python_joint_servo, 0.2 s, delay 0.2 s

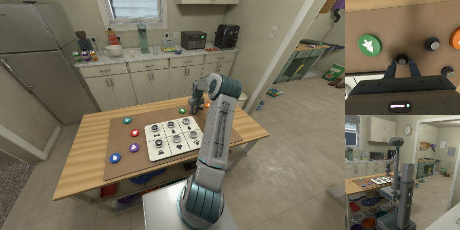R joints 39 47 22 79 -19 59 -12, 609 -255 40, -1 1 -100, -2 -100 -1, 34. Torso joints 415. Base. Camera 2 125 651, 69 -22 -69, -30 -95 0
arm.servo_j([0.673, 0.821, 0.391, 1.373, -0.326, 1.022, -0.205])
arm.gripper.move(0.034)
torso.move(0.415)
base.move(0.000, 0.000, 0.000)

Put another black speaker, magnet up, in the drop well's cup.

arm.servo_j([0.670, 0.831, 0.387, 1.379, -0.330, 1.004, -0.202])
